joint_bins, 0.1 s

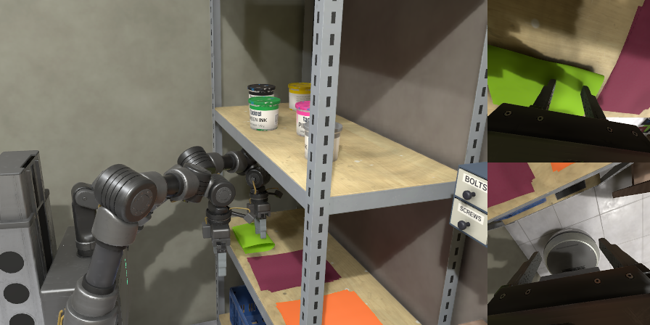R joints 165 3 -132 103 -33 65 -164, 405 -65 731, 0 0 -100, 0 -100 0, 110. L joints 132 -6 135 75 75 44 42, 596 310 605, 2 -18 -98, 12 -98 18, 49. Torso joints 180. Camera 289 -1191 1407, 15 93 -33, 99 -16 0

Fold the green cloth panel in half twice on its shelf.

128 128 128 128 128 128 128 255 127 123 124 131 127 128 125 113 128
